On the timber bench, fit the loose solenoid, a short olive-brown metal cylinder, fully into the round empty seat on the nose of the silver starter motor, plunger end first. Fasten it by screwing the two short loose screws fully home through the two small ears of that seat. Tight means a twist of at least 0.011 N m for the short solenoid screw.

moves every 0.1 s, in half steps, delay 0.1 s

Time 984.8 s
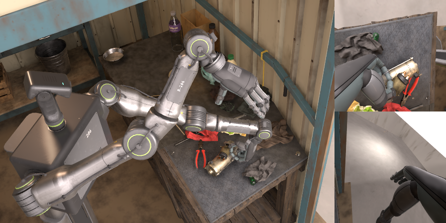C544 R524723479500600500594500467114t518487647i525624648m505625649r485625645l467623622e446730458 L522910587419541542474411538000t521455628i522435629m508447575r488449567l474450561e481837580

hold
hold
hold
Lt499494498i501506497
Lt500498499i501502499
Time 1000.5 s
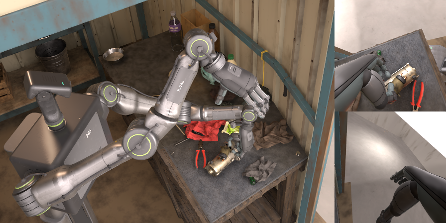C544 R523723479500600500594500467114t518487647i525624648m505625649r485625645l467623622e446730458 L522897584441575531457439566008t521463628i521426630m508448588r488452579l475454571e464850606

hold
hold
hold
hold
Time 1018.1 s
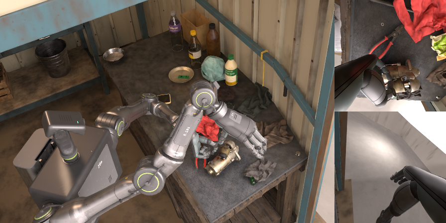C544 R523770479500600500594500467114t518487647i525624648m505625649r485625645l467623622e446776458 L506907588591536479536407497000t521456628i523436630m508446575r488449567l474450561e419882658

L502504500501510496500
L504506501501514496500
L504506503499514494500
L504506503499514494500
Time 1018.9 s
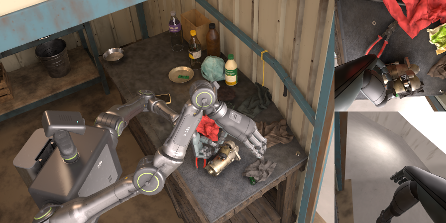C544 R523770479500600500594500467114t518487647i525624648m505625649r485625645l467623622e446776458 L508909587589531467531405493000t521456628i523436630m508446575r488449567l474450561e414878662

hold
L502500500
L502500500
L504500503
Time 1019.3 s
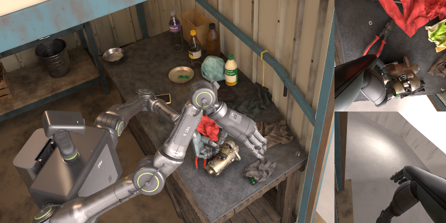C544 R523770479500600500594500467114t518487647i525624648m505625649r485625645l467623622e446776458 L509910588588531465530405492000t521456628i523436630m508446575r488449567l474450561e414878662

hold
hold
hold
hold
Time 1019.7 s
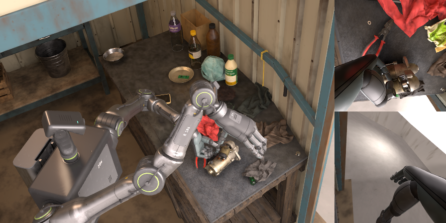C544 R523770479500600500594500467114t518487647i525624648m505625649r485625645l467623622e446776458 L509910588588531465530405492000t521456628i523436630m508446575r488449567l474450561e414878662

L500498500
hold
L502498502
L502498502
L503498505
hold
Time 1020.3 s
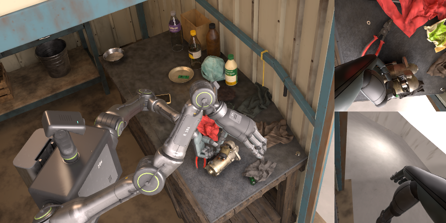C544 R523770479500600500594500467114t518487647i525624648m505625649r485625645l467623622e446776458 L510910589588531465530405492000t521456628i523436630m508446575r488449567l474450561e414877662

L502498502
L500498502
hold
L500496502
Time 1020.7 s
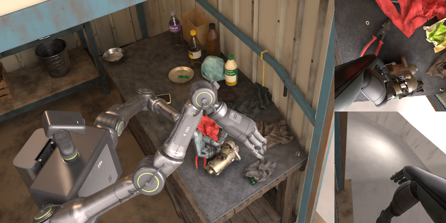C544 R523770479500600500594500467114t518487647i525624648m505625649r485625645l467623622e446776458 L510910589588531465530405492000t521456628i523436630m508446575r488449567l474450561e414877662

hold
L498496502
L498496502
hold
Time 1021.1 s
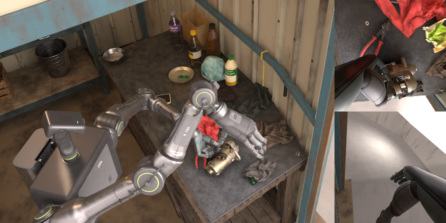C544 R523770479500600500594500467114t518487647i525624648m505625649r485625645l467623622e446776458 L511910590588531465530405492000t521456628i523436630m508446575r488449567l474450561e414876662

L498496502
hold
L496496501
hold
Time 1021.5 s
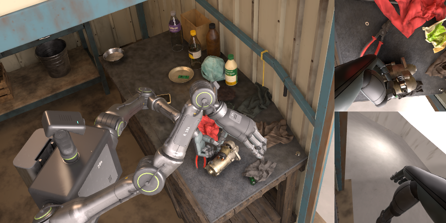C544 R523770479500600500594500467114t518487647i525624648m505625649r485625645l467623622e446776458 L511910590588531465530405492000t521456628i523436630m508446575r488449567l474450561e414875663

hold
L498496500
hold
hold
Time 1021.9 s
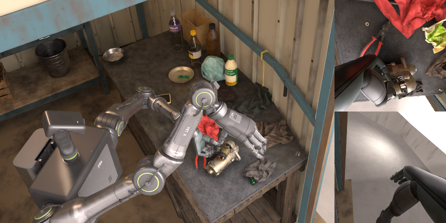C544 R523770479500600500594500467114t518487647i525624648m505625649r485625645l467623622e446776458 L510910590588531465530405492000t521456628i523436630m508446575r488449567l474450561e414875663

hold
hold
L498498498
hold
L500498498
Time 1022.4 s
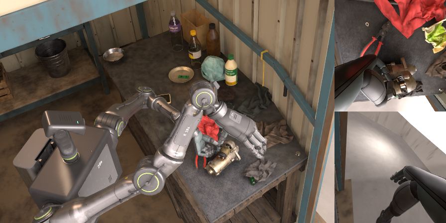C544 R523770479500600500594500467114t518487647i525624648m505625649r485625645l467623622e446776458 L510910590588531465530405492000t521456628i523436630m508446575r488449567l474450561e414875663

L500498500
hold
L500498500
hold
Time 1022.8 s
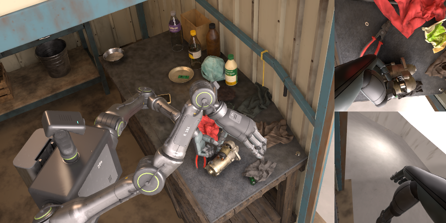C544 R523770479500600500594500467114t518487647i525624648m505625649r485625645l467623622e446776458 L511910590588531465530405492000t521456628i523436630m508446575r488449567l474450561e414875663

L500498500
hold
hold
L498498502500504500500
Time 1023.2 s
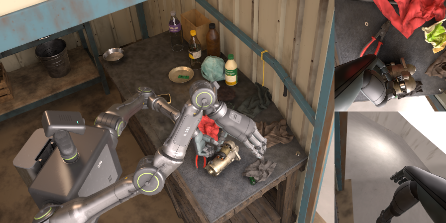C544 R523770479500600500594500467114t518487647i525624648m505625649r485625645l467623622e446776458 L511910590588531465530405492000t521456628i523436630m508446575r488449567l474450561e414875663

L498498502500508498500
L497498504502512498500
L495496503503514496500
L495496503503516496500
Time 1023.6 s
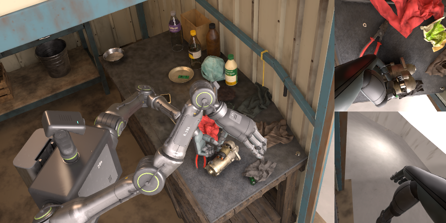C544 R523770479500600500594500467114t518487647i525624648m505625649r485625645l467623622e446776458 L511910591587530460529405490000t521456628i523436630m508446575r488449567l474450561e413872665

L496498501502514498500
L496496501500510498500
hold
L496496501500502500500
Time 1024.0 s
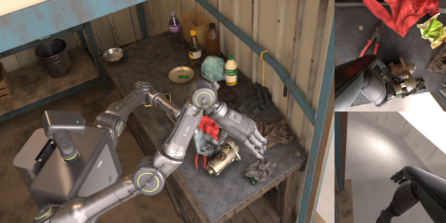C544 R523770479500600500594500467114t518487647i525624648m505625649r485625645l467623622e446776458 L510910591584530455527404488000t522456628i523436630m508446575r488449567l474450561e413868667

R494498497
L498496502
hold
hold
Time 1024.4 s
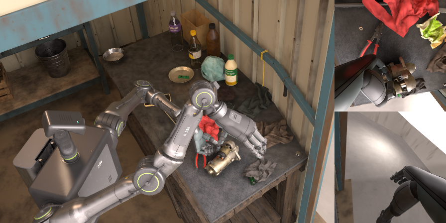C544 R523770479500600500594500467114t518487647i525624648m505625649r485625645l467623622e446776458 L510910591584530455527405487000t521456628i523436630m508446575r488449567l474450561e413867667

hold
hold
L498496500
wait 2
L498498500
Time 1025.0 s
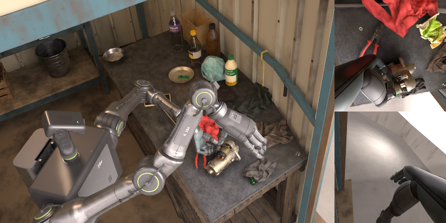C544 R523770479500600500594500467114t518487647i525624648m505625649r485625645l467623622e446776458 L510910591584530455527405487000t521456628i523436630m508446575r488449567l474450561e413866667

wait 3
L498496500
hold
L500496502
hold
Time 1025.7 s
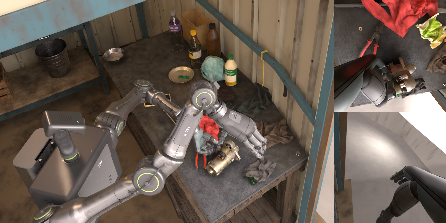C544 R523770479500600500594500467114t518487647i525624648m505625649r485625645l467623622e446776458 L510910591584530455527405487000t521456628i523436630m508446575r488449567l474450561e413866667

L500498502
L500498500
L500498500
L500498500
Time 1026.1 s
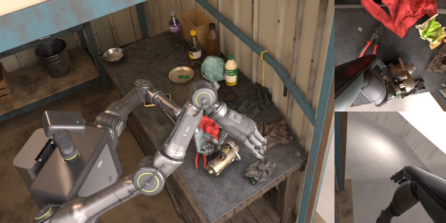C544 R523770479500600500594500467114t518487647i525624648m505625649r485625645l467623622e446776458 L511910592584530455527405487000t521456628i523436630m508446575r488449567l474450561e413866667

hold
hold
L498496500
hold
hold
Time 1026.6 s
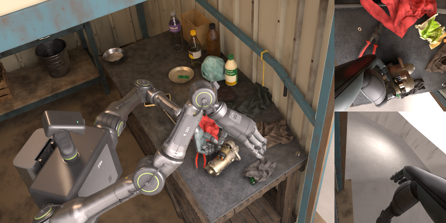C544 R523770479500600500594500467114t518487647i525624648m505625649r485625645l467623622e446776458 L511910592584530455527405487000t521456628i523436630m508446575r488449567l474450561e413866667

hold
L498498500
L500498502
L502496502
L502496502
L502496502
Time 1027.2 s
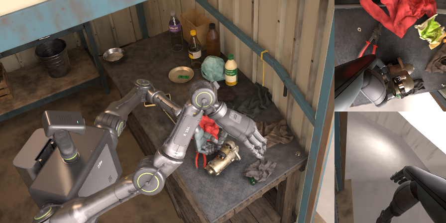C544 R523770479500600500594500467114t518487647i525624648m505625649r485625645l467623622e446776458 L511910592584530455527405487000t521456628i523436630m508446575r488449567l474450561e413865667

L502496502
L501496504
L501498504
L501498504
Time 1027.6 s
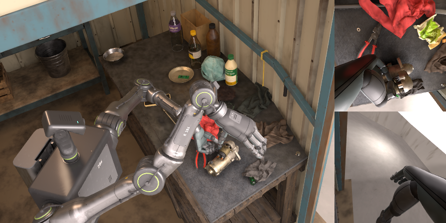C544 R523770479500600500594500467114t518487647i525624648m505625649r485625645l467623622e446776458 L512910593584530455527405487000t522456628i523436630m508446575r488449567l474450561e413865668

L502496502
L502496502
L502496502
hold
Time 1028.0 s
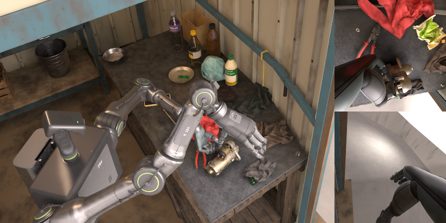C544 R523770479500600500594500467114t518487647i525624648m505625649r485625645l467623622e446776458 L513910594584530455527405487000t522456628i523436630m508446575r488449567l474450561e413864668

hold
hold
L500496500
hold
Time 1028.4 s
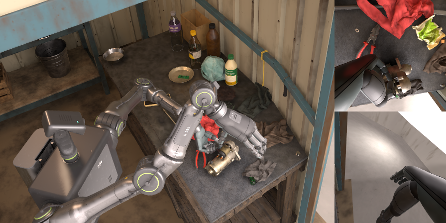C544 R523770479500600500594500467114t518487647i525624648m505625649r485625645l467623622e446776458 L513910594584530455527405487000t522456628i523436630m508446575r488449567l474450561e413864668

L502496502
hold
L500498502
L500496500
